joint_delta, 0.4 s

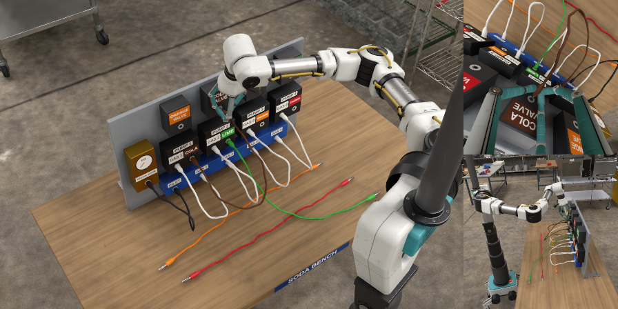R joints 83 37 -78 100 70 -94 -20, 673 -164 329, 27 -5 -96, 17 99 0, 6, tips 0 -16 198, 3 4 196, -5 4 197. Torso joints 469. Base. Camera -214 737 1492, 47 -50 -73, -73 -68 -1

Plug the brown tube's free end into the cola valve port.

R502491499468497508479551t500548476i478466481m525468480 B500500500
